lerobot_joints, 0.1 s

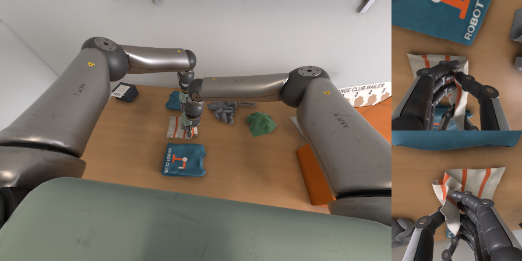R joints 88 3 -106 88 -63 -15 76, 530 99 904, 25 17 -95, -15 98 13, 0, tips 0 -10 146, 23 0 145, 0 6 149, -23 -1 146. L joints 95 11 -120 63 -65 18 -117, 643 118 908, 0 -2 -100, 15 -99 2, 0, tips 0 6 143, 23 -4 145, 0 -11 147, -23 -6 145. Torso joints 789. Base. Head 7 57. Camera 126 10 1502, 53 7 -84, 13 -99 0
{"right_j1.pos": 88.2, "right_j2.pos": 2.6, "right_j3.pos": -106.0, "right_j4.pos": 88.1, "right_j5.pos": -62.8, "right_j6.pos": -15.1, "right_j7.pos": 76.2, "right_grip.pos": 0, "right_thumb_x.pos": 0.0, "right_thumb_y.pos": -9.8, "right_thumb_z.pos": 145.6, "right_index_x.pos": 23.0, "right_index_y.pos": -0.1, "right_index_z.pos": 144.8, "right_middle_x.pos": 0.0, "right_middle_y.pos": 6.3, "right_middle_z.pos": 148.9, "right_ring_x.pos": -23.0, "right_ring_y.pos": -1.1, "right_ring_z.pos": 146.3, "left_j1.pos": 94.9, "left_j2.pos": 11.3, "left_j3.pos": -120.0, "left_j4.pos": 62.5, "left_j5.pos": -64.9, "left_j6.pos": 17.8, "left_j7.pos": -117.5, "left_grip.pos": 0, "left_thumb_x.pos": 0.0, "left_thumb_y.pos": 6.3, "left_thumb_z.pos": 143.0, "left_index_x.pos": 23.0, "left_index_y.pos": -3.5, "left_index_z.pos": 145.0, "left_middle_x.pos": 0.0, "left_middle_y.pos": -11.2, "left_middle_z.pos": 147.5, "left_ring_x.pos": -23.0, "left_ring_y.pos": -5.5, "left_ring_z.pos": 145.3, "t1.pos": 789.1, "forward.pos": 0.0, "left.pos": 0.0, "turn_left.pos": 0.0, "pan.pos": 7.4, "tilt.pos": 57.3}

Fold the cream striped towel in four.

{"right_j1.pos": 90.0, "right_j2.pos": 6.2, "right_j3.pos": -106.5, "right_j4.pos": 91.9, "right_j5.pos": -62.0, "right_j6.pos": -14.2, "right_j7.pos": 76.4, "right_grip.pos": 0, "right_thumb_x.pos": 0.0, "right_thumb_y.pos": 1.4, "right_thumb_z.pos": 141.0, "right_index_x.pos": 23.0, "right_index_y.pos": 0.0, "right_index_z.pos": 144.6, "right_middle_x.pos": 0.0, "right_middle_y.pos": -4.1, "right_middle_z.pos": 144.4, "right_ring_x.pos": -23.0, "right_ring_y.pos": -4.4, "right_ring_z.pos": 144.4, "left_j1.pos": 95.6, "left_j2.pos": 9.5, "left_j3.pos": -119.0, "left_j4.pos": 61.7, "left_j5.pos": -65.5, "left_j6.pos": 18.8, "left_j7.pos": -116.6, "left_grip.pos": 0, "left_thumb_x.pos": 0.0, "left_thumb_y.pos": 1.2, "left_thumb_z.pos": 141.1, "left_index_x.pos": 23.0, "left_index_y.pos": -3.4, "left_index_z.pos": 145.1, "left_middle_x.pos": 0.0, "left_middle_y.pos": -2.9, "left_middle_z.pos": 144.3, "left_ring_x.pos": -23.0, "left_ring_y.pos": -4.6, "left_ring_z.pos": 145.0, "t1.pos": 782.2, "forward.pos": 0.0, "left.pos": 0.1, "turn_left.pos": 0.0, "pan.pos": 7.5, "tilt.pos": 57.2}
